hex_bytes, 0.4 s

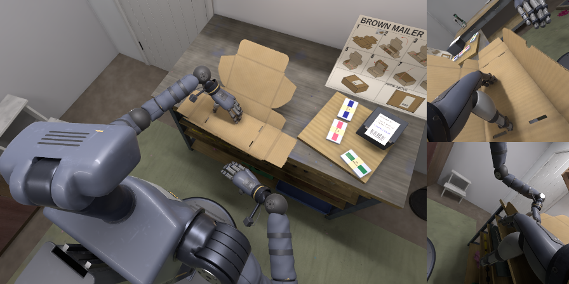R -15 918 253, -31 90 32, -63 -44 64, 96, tips 25 -5 125, 21 107 124, 4 110 125, -13 110 120, -29 107 100. L -40 907 557, 0 100 -7, -85 4 52, 96, tips 15 13 123, 21 -106 124, 4 -108 125, -12 -107 121, -28 -105 102. Base. Camera 1722, -10 90 42, 99 11 0

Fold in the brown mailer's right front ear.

7A67BC7A97E18008102227C78AE80780278880D8017718007FD7788038047AA83680080080080080080011C7FE7F280080080080080980D809800800800800800800800800800
